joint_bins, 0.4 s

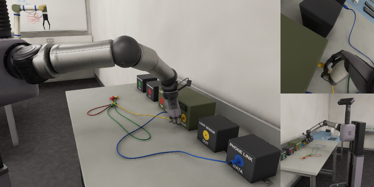R joints 112 59 38 78 98 64 -24, 516 -409 857, 46 21 -86, -64 -60 -48, 0, tips 13 30 90, 16 44 91, 6 37 54, -8 36 48. Torso joints 775. Base. Camera -256 -842 1292, 73 60 -33, 63 -78 -1

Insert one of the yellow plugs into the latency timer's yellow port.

128 128 128 128 128 128 128 29 127 120 131 126 138 131 128 128 131 128 128 132 128 128 128 128
